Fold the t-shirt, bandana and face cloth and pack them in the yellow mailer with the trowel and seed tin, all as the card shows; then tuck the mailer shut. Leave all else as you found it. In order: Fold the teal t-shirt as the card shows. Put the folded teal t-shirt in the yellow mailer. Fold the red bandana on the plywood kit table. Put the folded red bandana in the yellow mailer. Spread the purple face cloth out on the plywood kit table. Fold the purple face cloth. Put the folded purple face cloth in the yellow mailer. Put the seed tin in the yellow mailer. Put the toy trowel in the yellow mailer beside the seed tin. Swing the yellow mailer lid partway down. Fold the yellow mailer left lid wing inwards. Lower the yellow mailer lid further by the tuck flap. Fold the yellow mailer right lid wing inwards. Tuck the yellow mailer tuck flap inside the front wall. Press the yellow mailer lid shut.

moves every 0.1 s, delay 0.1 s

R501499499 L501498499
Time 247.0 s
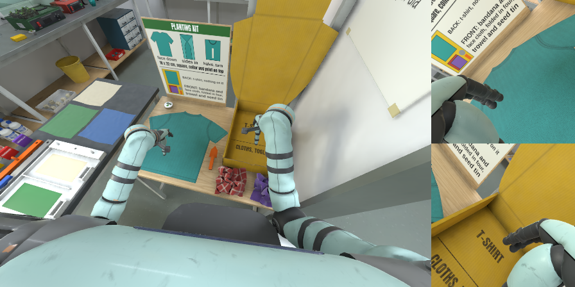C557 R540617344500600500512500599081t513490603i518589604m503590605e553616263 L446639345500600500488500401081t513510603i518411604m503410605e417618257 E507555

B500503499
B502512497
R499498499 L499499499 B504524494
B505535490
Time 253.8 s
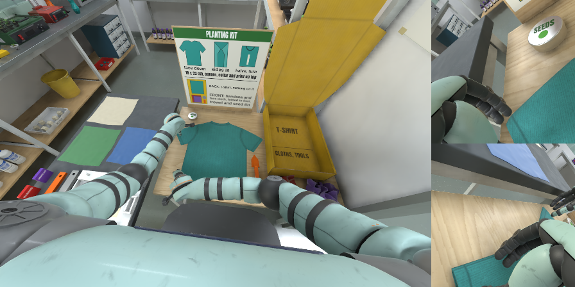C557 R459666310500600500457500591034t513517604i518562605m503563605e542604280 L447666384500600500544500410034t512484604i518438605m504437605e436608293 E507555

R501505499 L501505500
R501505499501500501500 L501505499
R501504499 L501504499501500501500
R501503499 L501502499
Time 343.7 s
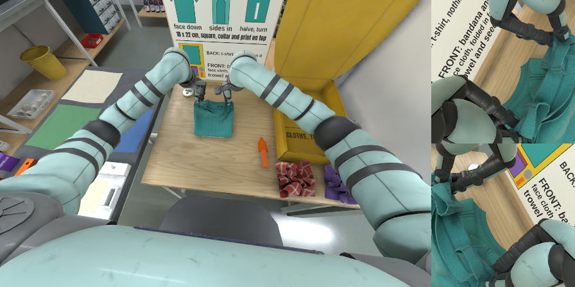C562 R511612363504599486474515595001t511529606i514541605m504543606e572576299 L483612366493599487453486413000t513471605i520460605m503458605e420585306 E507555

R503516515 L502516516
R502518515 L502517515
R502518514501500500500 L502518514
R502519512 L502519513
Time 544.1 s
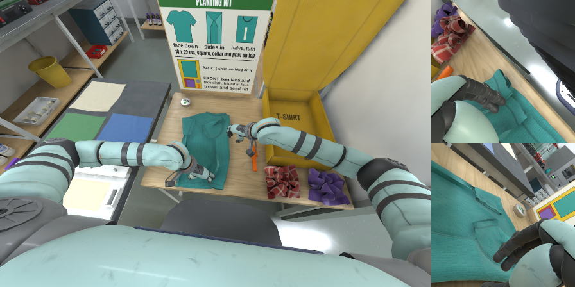C559 R519635341493599514427486567025t513521604i518558605m503558605e601587281 L483648299482598502402482508070t513502605i518419605m504419605e397584295 E507555

hold
R500498499 L500499499
L500499499
R500498497500499500500t500495500i500505500m500505500 Lt500495500i500505500m500506500
R499499494500498500500 L498497500500498499500t500490500i500511500m500511500
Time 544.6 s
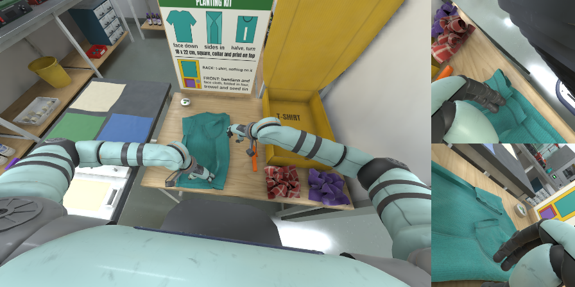C559 R519635341493599513427486567025t513521604i518558605m503558605e601587281 L483649299482598502402482508070t513502605i518419605m504419605e397584295 E507555

R499499491500497501500 L497495500500497499500t500489500i500512500m500512500
R498499489500496501500 L496495499500497499500t500490500i500511500m500512500
R498499487499495500500 L496495499500496498500t500490500i500512500m500512500
R497499485499495501500 L495495500500495498500t500491500i500512500m500512500
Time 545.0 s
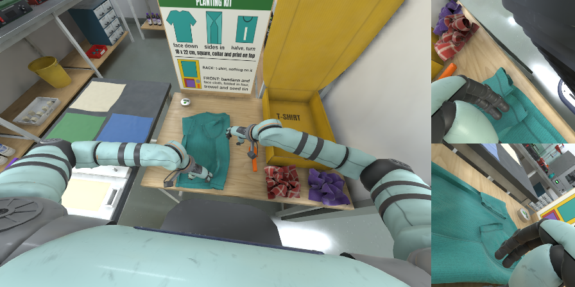C559 R518635338492599513424486563034t512516604i518563605m503563605e603586280 L481647300483599501402483505046t513491605i517432605m504432605e395583294 E507555

R496499484500494501500 L494495501501495498500t500490500i500505500m500505500
R495500483499493501500 L493495501501494498500t500495500i500503500m500502500
R494501481499493501500 L492496500500494498500t500497499i500505499m500503499
R494501479499493501500 L491497500500494498500t500498500i500503500m500503500
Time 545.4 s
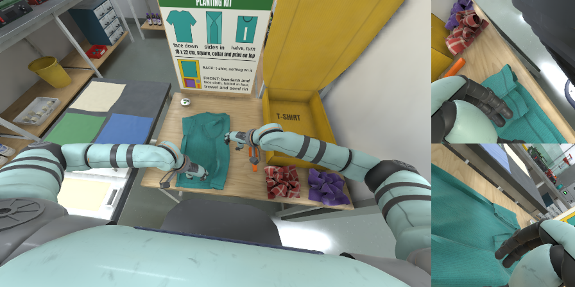C559 R517635331490599511419486556034t512516604i518563605m503563605e604586279 L479646300487599501401487496026t513480605i517441606m504441605e391582291 E507555

R493501478499492501500 L491496501500493497500t500496499i500502500m500501500
R491502477499492501500 L490497501500493497500t500490498i500504499m500502499
R490503476499491501500 L489498501501492497500t500499500i500501500m500501500
R489504475499491501500 L489499501501490497500i500499500
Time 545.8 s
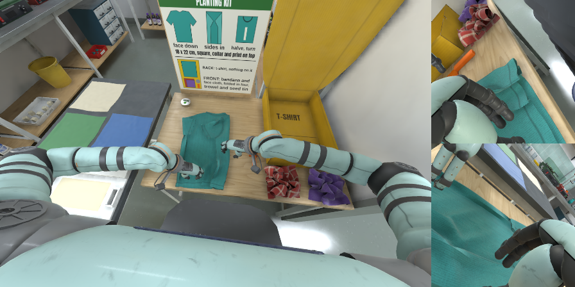C559 R513636321487599508413485547034t512516604i518563605m503563605e605586278 L475645301491600499401491486018t513476604i517445605m504444605e386580286 E507555

R486506473500491501500 L488501501501490497500
R483510472500490501500 L485502501501489497500
R481512472500490501500 L485503502501488497500
R481514474500490501500 L487505502502488497500
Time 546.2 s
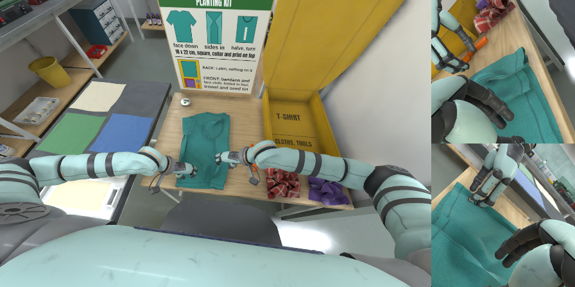C559 R508639311485599506408484535034t512516604i518563605m503563605e603589277 L470645302495600499404495473019t513477604i517445605m504445605e381579278 E507555

R484514479500491501500 L489506501502489497500
R489512485500492501500 L493505500501491497500
R494510490500495500500 L496505500501494498500
R497509493500498500500 L498505500
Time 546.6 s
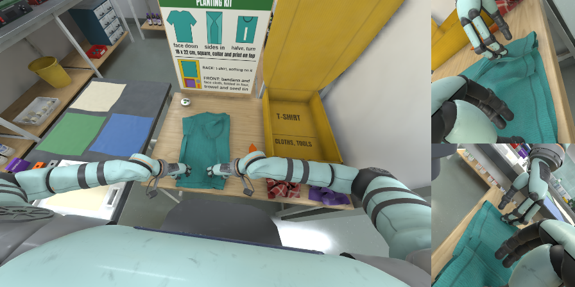C559 R500646301483599504404483522034t512516604i518563605m503563605e599593277 L465648303500600501410500456020t513477604i517445605m504445605e378581270 E507555

R498508495 L499505499
R499506496 L500505499
R500504497 L501505499
R500504498 L501504499
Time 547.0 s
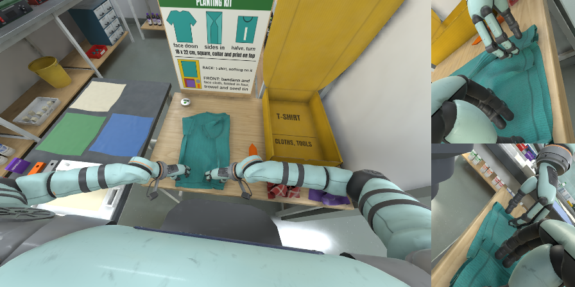C559 R498651299483598503403483518034t512516604i518563605m503563605e597595276 L463651303501600501412502453020t513477604i517445605m504445605e378582268 E507555

L500502499500499500500
R501500499
hold
hold
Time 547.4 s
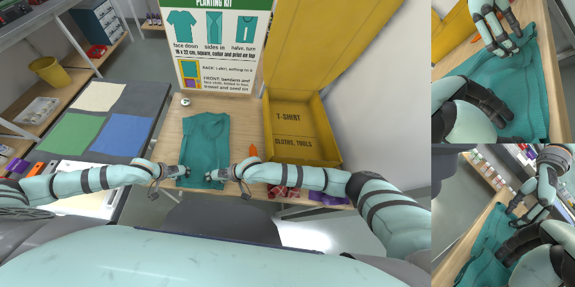C559 R498652298483598503403483518034t512516604i518563605m503563605e597596276 L463653303501600501412502452020t513477604i517445605m504445605e378583268 E507555

hold
R500499499t501500501
hold
L501499499
R500500499 L501500499
Rt501499500
hold
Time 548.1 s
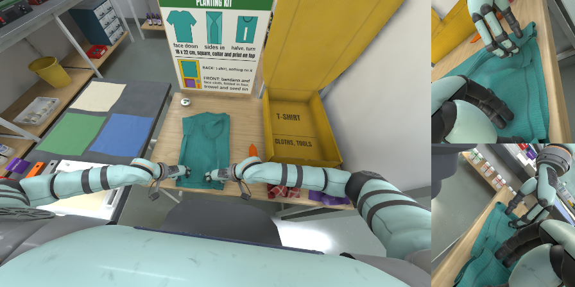C559 R498652298483599503403483518034t512516605i518563605m503563605e597596276 L464653303501600501412502452020t513477604i517445605m504445605e378583268 E507555

hold
L500499499
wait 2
R501500499
R503500499 L498499500
R505500498t501499500 L496499501
R506500498 L496499500
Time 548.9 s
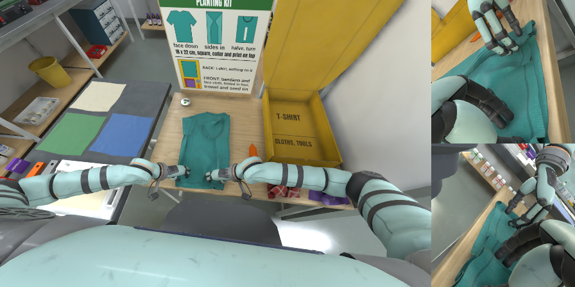C559 R499652298483599503403483518034t513517605i518563605m503563605e597596276 L463653303501600501412502452020t513477604i517445605m504445605e378583268 E507555

R506500498t501498500 L497500500
R507500498 L496500501
R507501499t500497500 L496500501
R506501499 L496500500
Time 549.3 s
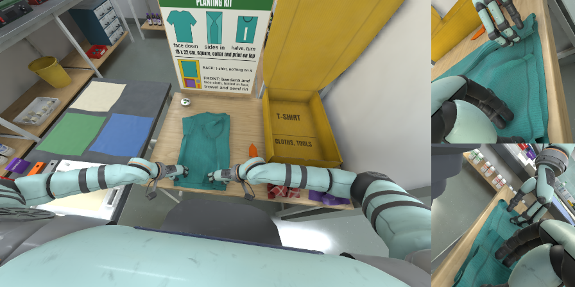C559 R501652298483599503403483518033t514518604i518563605m503563605e599595275 L461654304501600501412502452020t513477604i517445605m504445605e377582268 E507555

R506500498t500496500 L496500500
R507500498t499495500 L496501500
R506501499t499495500 L496500500
R504501499t499495501 L497500500t499501500m500499500
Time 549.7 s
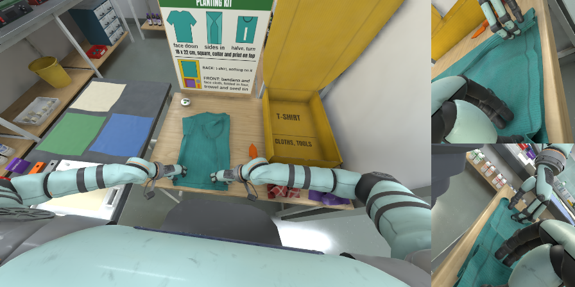C559 R504652298483598503403483519033t513517604i518563605m503563605e601594274 L459654304502600501412502452019t514476604i517444605m504445605e377580268 E507555

hold
Rt499494501
Lt498502501
Rt499499501i500498501m500497500 Lt498503501
R502500499t500503501i500496501m500495500
R503500499t500503500i500495500m500495500
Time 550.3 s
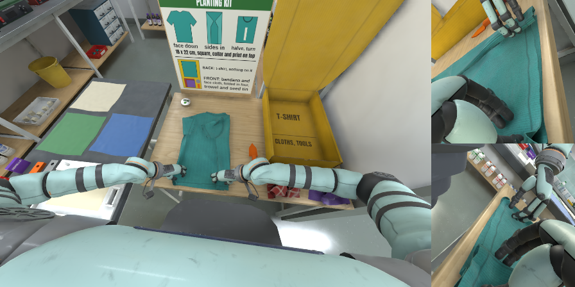C559 R504652298483599503403483518032t513518604i518563605m503562605e602594274 L459654305501600501412502452019t514475604i517444605m504444605e376580268 E507555

R503501499t500504500i500493500m500495500 Lt498504500
R503501499t499504500i500493500m500495500
R503500499i500494500m500495500 Lt497504500
R503500499t499502501i500493500m500495500
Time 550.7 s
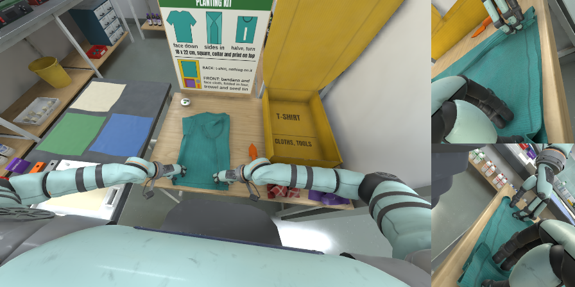C559 R505653298483599503403483518021t513523604i518557606m503557605e603593274 L458654305501600501412502452019t513476604i517444605m504444605e376580268 E507555

R503500499t500503501i500493500m500495500 Lt498503501
R503501499t500503500i500493499m500494499 Lt500498500i500502500m500501500
R504501499t499505500i500492499m500494500 Lt501491498i500506499m500503499
R504501499t499505500i500493499m500495500 Lt502486496i500509497m500505498
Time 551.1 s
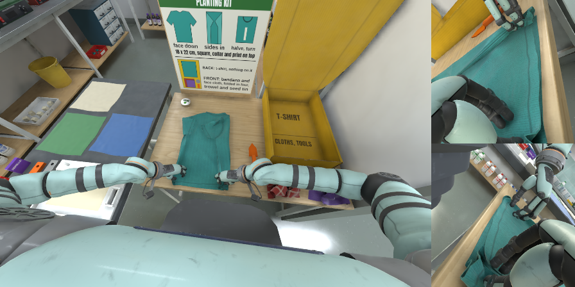C559 R506653297483598503403483518009t513528605i518549606m503551606e604592274 L458654305501600501412502452020t512477604i517444605m504444605e376580268 E507555

R503501499i500493499m500495500 Lt501491497i500506498m500504499
R503501499t499506500i500497499m500494499 Lt500498500i500501500m500501500
R503501499t499507500m500493499 Lt500504502i500498501
Rt499505499m500494499 Lt500505502i500497501m500499501
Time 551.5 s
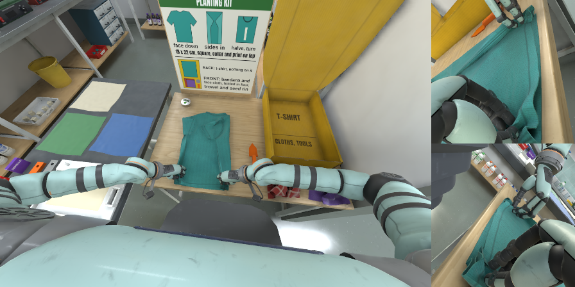C559 R508653297483598503403483518002t513531605i518545606m503546606e605592273 L459654305501600501412502452004t514466601i518451603m504448604e376580268 E507555

R502502499t500510497i499490497m501494498 Lm500500501
R502502499t501516494i498487495m501492496 Lt499503501
Rt501520492i498485493m501491495 Lt499503501i500499501
Lt499503501i500499501
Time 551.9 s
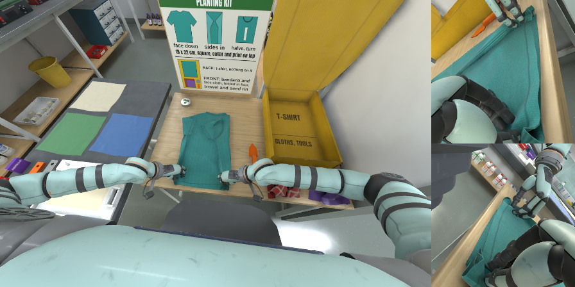C559 R508653297483598504403482518001t513532606i518545606m503545607e605592273 L458654305501600501412502452009t513470603i518449604m504448605e376580268 E507555

hold
Rt502519493i500484494
hold
hold
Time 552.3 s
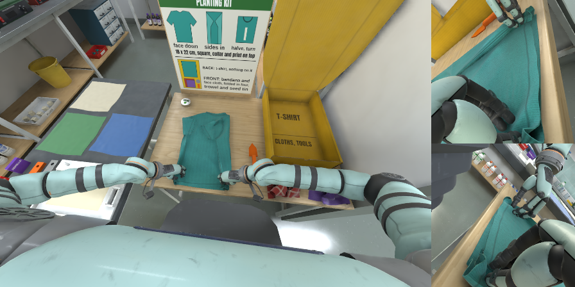C559 R508653297483598504403482518000t513532606i518545606m503545607e605592273 L458654305501600501412502452010t513471604i517449605m504448605e376580268 E507555

hold
R502500499500500499500
R502497499499500497500
R503494499499500496500
R504490499500500496500
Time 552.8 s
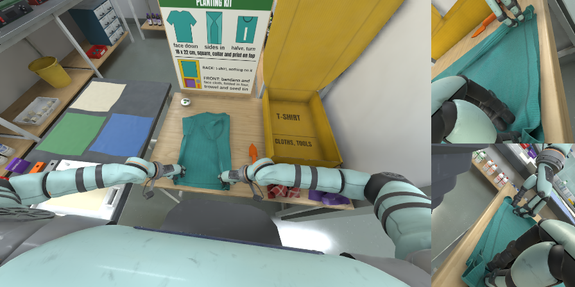C559 R508652297485599503403485518000t513531606i519543606m503545607e605591274 L458654305501600501412502452010t513471604i517449605m504448605e376580268 E507555

R504488499500500497500
R504487498499500498500
R505488498
R505491499
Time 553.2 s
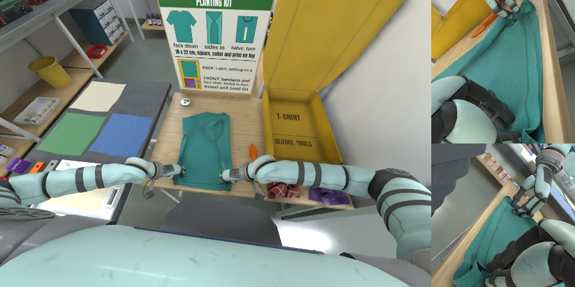C559 R510648297490599502402489519000t513531606i519542606m503544606e606589275 L458654304501600501412502452010t513471604i517449605m504448605e376580268 E507555

R503495499
hold
R500498499
hold
hold
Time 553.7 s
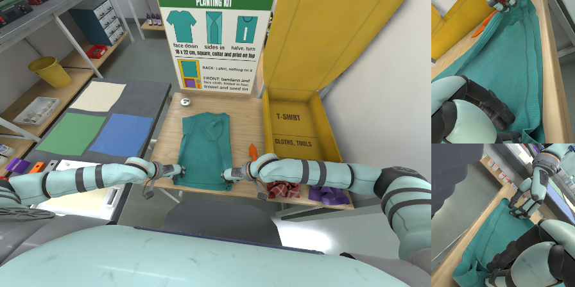C559 R511646296490599502402490519000t513531606i519542606m503544606e607587275 L458654304501600501412502452010t513471604i517449605m504448605e376579268 E507555

hold
R500500500
hold
hold
hold
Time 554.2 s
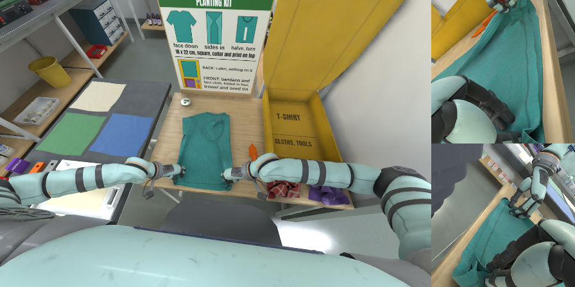C559 R511646297490599502402490519000t513531606i519542606m503544606e607587275 L458654304501600501412502452010t513471604i517449605m504448605e376580268 E507555

R498499499
R496499500501500501500
R494499500501500502500
R493499500
R492499500500500502500
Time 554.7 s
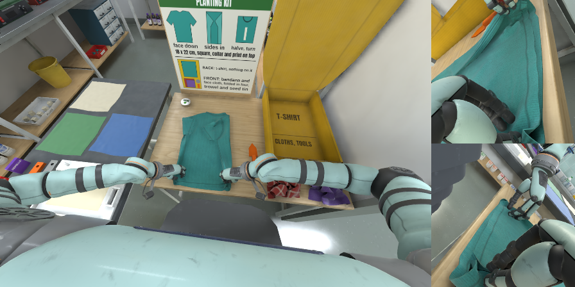C559 R509646297488599502402488519000t513531606i519542606m503543606e606588275 L458654304501600501412502452010t513471604i517449605m504448605e376580268 E507555

R491499500501500503500
R491502500
R492504500500500502500
R493505500500500503500
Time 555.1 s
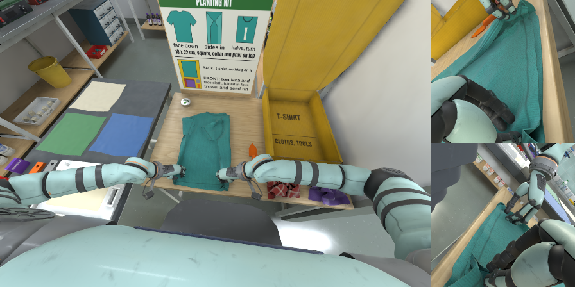C559 R506646297486599503403485518000t513531606i519542606m503543606e604591276 L458654304501600501412502452010t513471604i517449605m504448605e376580268 E507555

R494506500501500503500
R495506500501500502500
R496505500501500502500
R496504500501500502500
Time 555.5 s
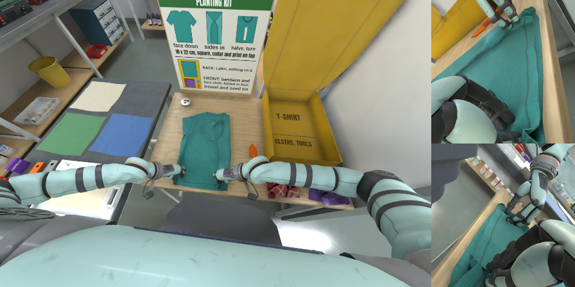C559 R502650298482598503403482518000t513531606i519542606m503543606e601593275 L458654304501600501412502452010t513471604i517449605m504448605e376579268 E507555

R498503499
R499501499500500501500
hold
hold
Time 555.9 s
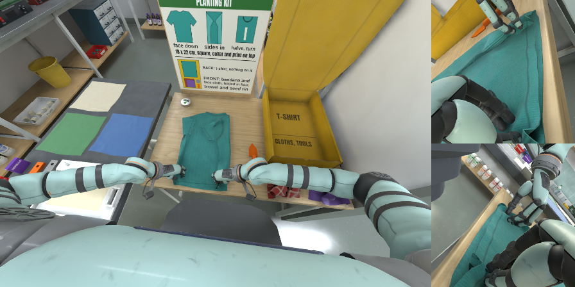C559 R501651298480598504404479518000t513531606i519542606m503543606e600594275 L458654304501600501412502452010t513471604i517449605m504448605e376580268 E507555

R499498500
R496497501
R494497502
R493497502
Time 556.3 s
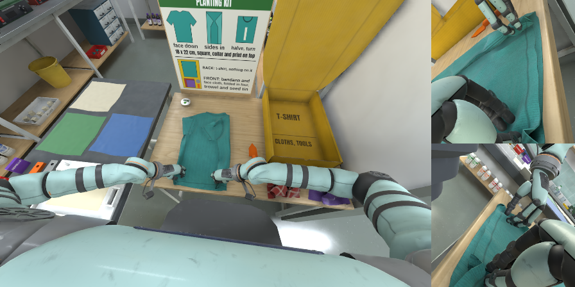C559 R501651298479598504404479518000t513531606i519542606m503543606e600595275 L458654304501600501412502452010t513471604i517449605m504448605e376580268 E507555

R493499502
R493501501
R493501501
R495501501
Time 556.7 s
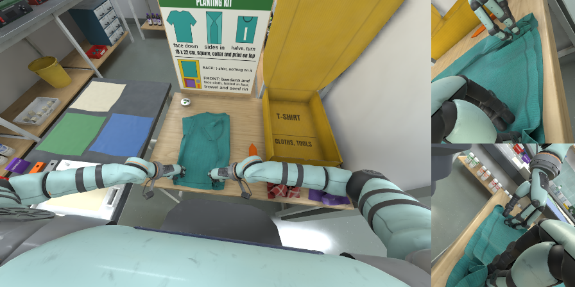C559 R497651299479598504404479518000t511531606i519540605m503543606e597596276 L458654304501600501412502452010t513471604i517449605m504448605e376580268 E507555

hold
R500500499
hold
R500499499
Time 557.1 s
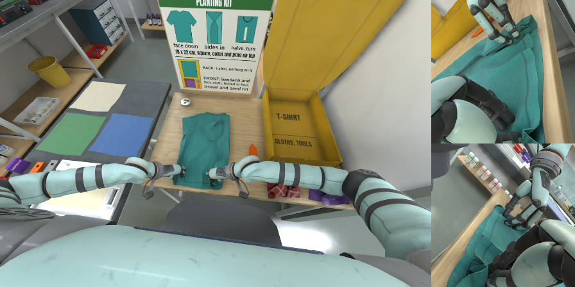C559 R496652300480598504404479518000t511531606i519540605m503543606e596596277 L458654304501600501412502452010t513471604i517449605m504448605e376580268 E507555

hold
R501499499
R504499498
R506498497
R507498497
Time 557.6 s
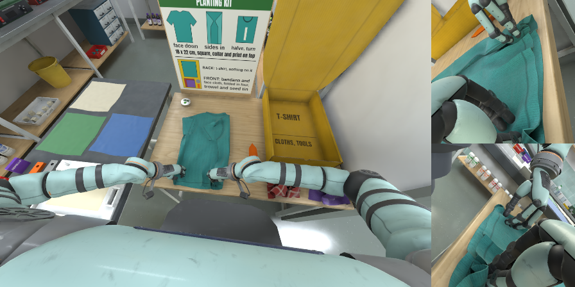C559 R497652299479598504404479518000t511531606i519540605m503543606e596596277 L458654304501600501412502452010t513471604i517449605m504448605e376580268 E507555

R506499498
hold
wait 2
Rt503519493i498490495 Lt500503500
Rt502511496i499497499m500500499 Lt500505501i500497501m500497501
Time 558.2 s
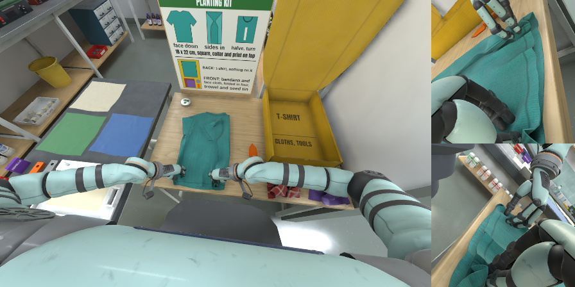C559 R498652299479598504404479518000t511531606i518540605m503543606e598595276 L458654304501600501412502452010t513471604i517449605m504448605e376580268 E507555

Rt502498499i500510501m500509500 Lt500509501i500492501m500493501
Rt502490499i501517501m500515500 Lt500510501i500490500m500491500
Rt502487499i500518500m500514499 Lt500510501i500491500m500492500
Rt501490499i500512499 Lt500509501i500493500m500494500
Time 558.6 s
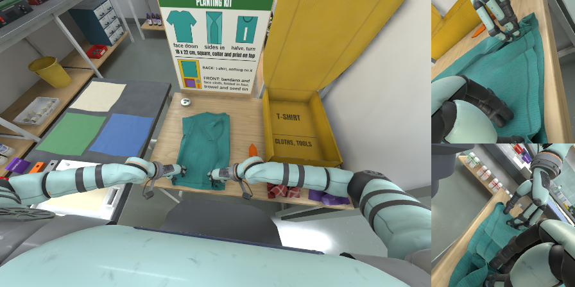C559 R498652299479598504404479518013t512527605i518551606m503553606e598595276 L458654305501600501412502452023t513478604i517442605m504441605e376579268 E507555

Rt500495500i500505500m500503500 Lt499508500i500495500m500496500
Rt500499500i500501500 Lt499508500m500497500
hold
R499498499 L500499499t500506500
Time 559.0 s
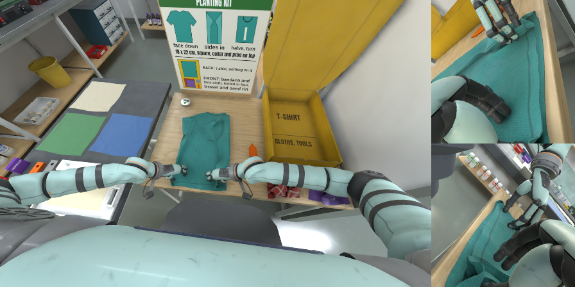C559 R498652299479598504404479518027t513520604i518559605m503559605e598595276 L458654304501600501412502452033t513482604i517437605m504437605e376579268 E507555

Lt500501500
R499498500 L500498499t501492499i500504499m500502499
R498498500 L500496499t501485498i500508499m500504499
R497498499 L501495500t501485497i500509498m500505499
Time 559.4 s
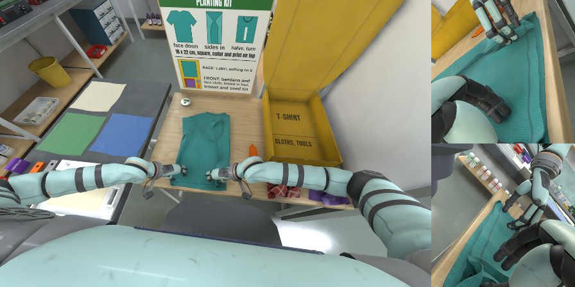C559 R498651299480598504404479518026t513520604i518559605m503559605e598595276 L458654304501600501412502452034t513483604i517437605m504437605e376579267 E507555

R497497499 L501493500t501489498i500507499m500504500
R497496500 L501490501t499510502i500495501m500498501
R497495500 L501487504m500497501
R496493499 L500484508
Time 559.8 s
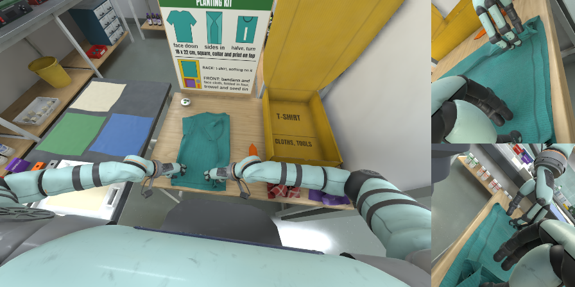C559 R496650299479598504404479518027t513520604i518559605m503559605e597596276 L459651305501600501412502452021t513475603i517442604m504440605e376578268 E507555

R495492500500500499500 L500482512
R494491500500500498500 L501483518
R494491500500500497500 L501485523500501500500
R494491501499500497500 L502487528
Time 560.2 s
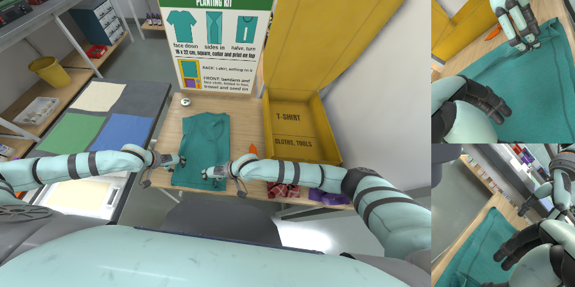C559 R494648300481598504404481518026t513520604i518559605m503559605e595596278 L458644311501600501412502452031t512483604i517438605m504438605e375573273 E507555

R494491501499500497500 L502489533
R495491501500500497500 L502489536
R496491501500500497500 L502491536
R496492500499500498500 L503492535
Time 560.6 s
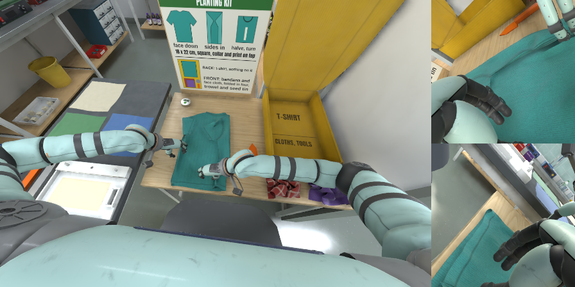C559 R491644300487599503403486518026t513520604i518559605m503559605e591595281 L459639327502600501412502453032t512483604i517438605m504438605e378568282 E507555

R496493500499500498500 L502493532
R497493500 L502495527
R498494500500500499500 L502496521
L501497511
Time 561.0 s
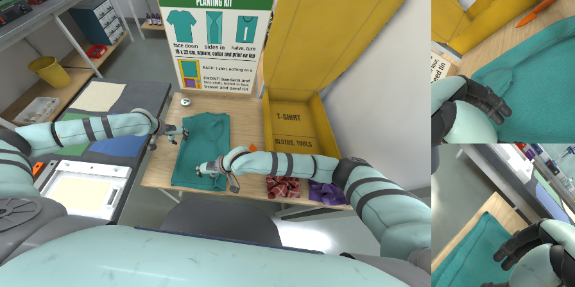C559 R489641301489599502402489519026t513520604i518559605m503559605e589593284 L460637341502600501412502453032t512483604i517438605m504438605e383567290 E507555

L501498502
hold
hold
R493499500500499499500t500503500i500496500m500497500 L502499506
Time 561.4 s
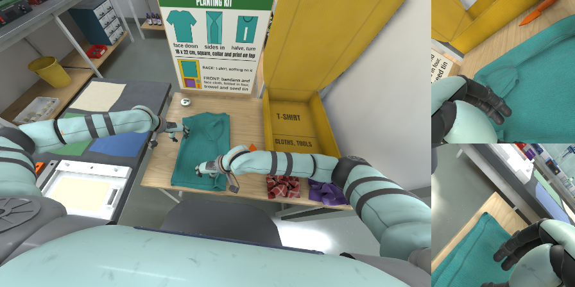C559 R489641301490599502402489519026t513520604i518559605m503559605e589593285 L460637343502600501412502453032t512483604i517438605m504438605e384567292 E507555

R485499501t500504500i500497500m500498500 L504499514500501500500
R479500502500499498500t500502500m500498500 L506500521500503500500
R473500502500499497500t500503499i500498499m500498499 L507501525501504500500
R468501502500499497500t499500500i500499500m500499500 L508502528501504499500
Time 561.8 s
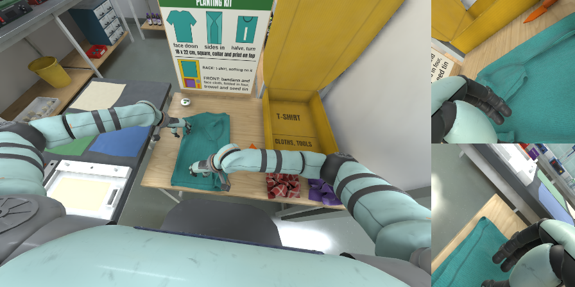C559 R482642302492600501402492517021t513523604i518556605m503556605e582593288 L462638350502600501410502456032t512483604i517438605m504438605e388568295 E507555

R466502501500499497500t500500501 L508504530501504499500
R465503501500499497500 L508506530501503500500
R465504501500499498500 L508508529501503500500
R468507500 L507512526501503499500
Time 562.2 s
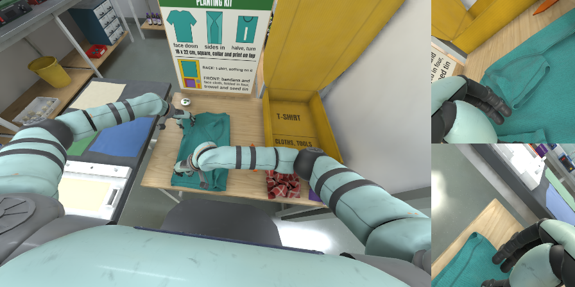C559 R466643303497600500401497515020t513523605i518555605m503556605e565593292 L465640364503600501408503461032t512483604i517438605m504438605e397573302 E507555

R471509499500500500500 L506515522
R477508499t500500499 L506514517501501500500
R483507499 L504511512502501500500
R491503499 L502505506
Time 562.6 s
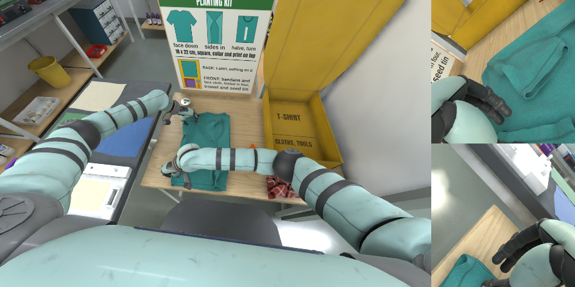C559 R454648303498600500401498515020t513524605i518555605m503556605e551593291 L468647373505600501407505464032t512483604i517438605m504438605e409579306 E507555

hold
L501498499
R501499499
hold
